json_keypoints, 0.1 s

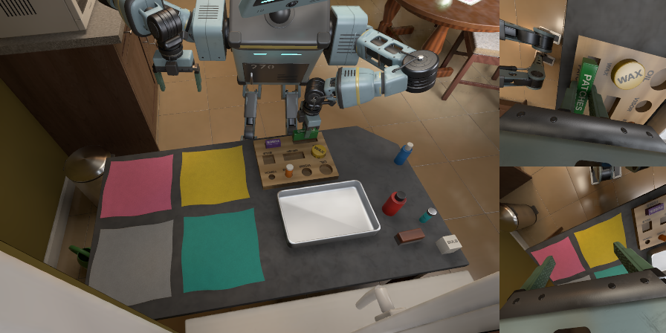R 370 -320 312, 0 0 -100, 0 100 0, 110. L 335 126 66, -1 -1 -100, 98 19 -1, 21. Base. Camera 1123 -57 925, -58 -3 -81, -4 100 -1
{"right": {"points": [369.7, -319.7, 432.1, 369.5, -384.7, 312.1, 369.6, -254.7, 312.2]}, "left": {"points": [336.1, 128.2, 185.7, 355.0, 130.4, 65.4, 314.3, 122.6, 66.1]}, "base": [0.0, 0.0, 0.000]}

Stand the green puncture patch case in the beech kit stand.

{"right": {"points": [369.6, -319.5, 432.2, 369.4, -384.4, 312.2, 369.4, -254.4, 312.3]}, "left": {"points": [337.7, 128.1, 185.7, 355.3, 130.4, 65.4, 317.3, 123.1, 65.9]}, "base": [0.2, 0.1, 0.000]}
